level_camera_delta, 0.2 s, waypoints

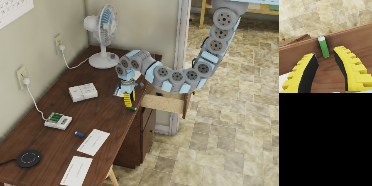R -46 1051 1382, 10 99 -3, -29 0 -96, 32. Base. Camera 1262, 0 58 81, 100 0 0

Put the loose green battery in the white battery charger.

R505516500500500500499
